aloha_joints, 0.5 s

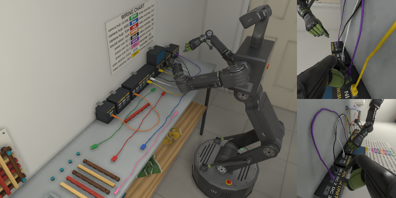R joints 26 28 15 88 72 -81 -117, 579 -346 950, 82 3 -57, -3 100 1, 9, tips 16 29 124, 16 64 126, 6 43 74, -10 40 66, -21 39 60. L joints 64 9 -79 68 39 -27 -37, 642 -98 892, 80 -3 -60, 3 100 -1, 0, tips 16 -37 124, 16 -57 127, 7 -45 62, -10 -43 56, -22 -42 51. Torso joints 430. Base. Camera -124 1411 1911, 41 -67 -62, -86 -51 -1
[1.113, 0.161, -1.386, 1.190, 0.686, -0.465, -0.649, 0.00, 0.016, -0.037, 0.124, 0.016, -0.057, 0.127, 0.007, -0.045, 0.062, -0.010, -0.043, 0.056, -0.022, -0.042, 0.051, 0.449, 0.488, 0.259, 1.528, 1.255, -1.416, -2.047, 0.10, 0.016, 0.029, 0.124, 0.016, 0.064, 0.126, 0.006, 0.043, 0.074, -0.010, 0.040, 0.066, -0.021, 0.039, 0.060, 0.430, 0.000, 0.000, 0.000]

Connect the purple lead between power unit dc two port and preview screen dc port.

[1.140, 0.143, -1.412, 1.121, 0.759, -0.424, -0.697, 0.00, 0.018, -0.066, 0.110, 0.022, -0.026, 0.111, 0.007, -0.045, 0.062, -0.010, -0.043, 0.056, -0.021, -0.041, 0.052, 0.454, 0.487, 0.256, 1.519, 1.253, -1.415, -2.050, 0.10, 0.016, 0.029, 0.124, 0.016, 0.064, 0.126, 0.006, 0.043, 0.073, -0.010, 0.040, 0.066, -0.021, 0.039, 0.059, 0.430, 0.000, 0.000, 0.000]
